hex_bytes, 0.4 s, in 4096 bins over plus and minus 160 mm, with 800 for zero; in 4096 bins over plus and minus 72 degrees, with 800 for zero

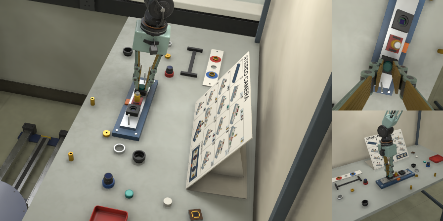R -14 973 1226, -11 99 0, -99 -11 2, 24. Base. Camera 1851, 5 67 74, 100 -8 0

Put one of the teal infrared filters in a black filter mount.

80582981A8988007F5FFF800800800
